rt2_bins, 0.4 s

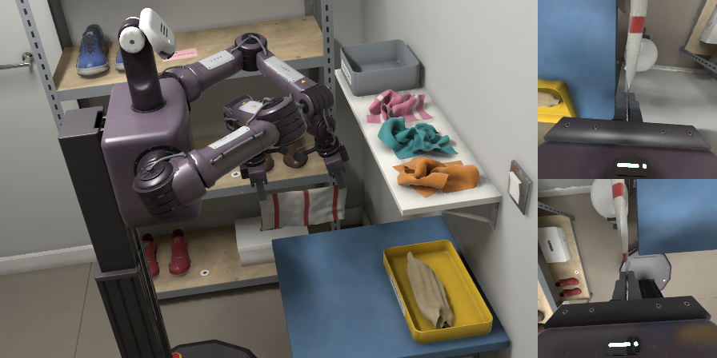R 296 148 139, 7 0 -100, 1 -100 0, 3. L 526 150 139, 24 0 -97, -1 100 0, 2. Base. Camera 240 -1318 1207, 4 82 -57, 99 -12 -9

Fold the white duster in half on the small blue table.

0 128 128 128 128 128 128 243 128 128 128 128 128 128 255 128 128 128
